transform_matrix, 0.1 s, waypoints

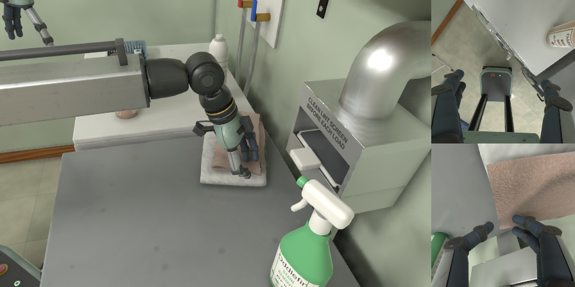R 574 -722 84, 23 -35 -91, 95 29 13, 31, tips 0 -25 145, 12 23 146, -12 23 146. L 554 -71 218, 0 0 -100, 0 -100 0, 126, tips 0 75 145, 12 -74 147, -12 -74 147. Camera 103 -891 563, 67 36 -65, 51 -86 5
right matrix: -0.217 0.949 0.228 0.574 0.889 0.288 -0.355 -0.722 -0.402 0.126 -0.907 0.084; gripper: 0.031; thumb: 0.000 -0.025 0.145; index: 0.012 0.023 0.146; middle: -0.012 0.023 0.146
left matrix: 1.000 0.000 -0.002 0.554 0.000 -1.000 -0.003 -0.071 -0.002 0.003 -1.000 0.218; gripper: 0.126; thumb: 0.000 0.075 0.145; index: 0.012 -0.074 0.147; middle: -0.012 -0.074 0.147

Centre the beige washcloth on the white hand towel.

right matrix: -0.207 0.952 0.227 0.550 0.894 0.278 -0.351 -0.733 -0.397 0.131 -0.908 0.089; gripper: 0.037; thumb: 0.000 -0.027 0.145; index: 0.012 0.026 0.146; middle: -0.012 0.026 0.146
left matrix: 1.000 0.000 -0.001 0.553 0.000 -1.000 -0.001 -0.072 -0.001 0.001 -1.000 0.218
